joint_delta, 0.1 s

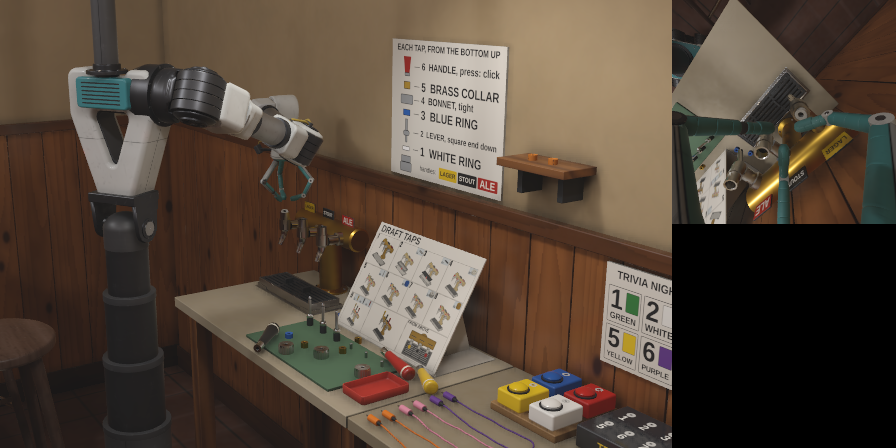R joints 65 12 -64 70 60 -98 69, 681 -46 256, 1 0 -100, 94 -33 0, 29, tips 0 -20 168, 19 11 170, -18 10 168. Torso joints 528. Base. Camera -1595 -1310 882, 87 42 -25, 43 -90 0

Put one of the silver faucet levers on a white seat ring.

R481592509661538454449499i499499497m500500500 B500500500
